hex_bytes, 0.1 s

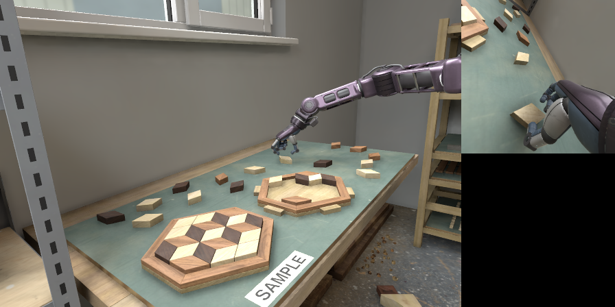R 189 319 1112, 0 100 0, -100 0 -1, 26, tips 13 12 91, 13 66 91, 5 37 62, -8 34 55, -17 33 50. Base. Camera 359, -1 26 97, 100 5 0

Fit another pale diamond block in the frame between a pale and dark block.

80480584D800800800AB5800800800800800800800800800800800800800800800800800800
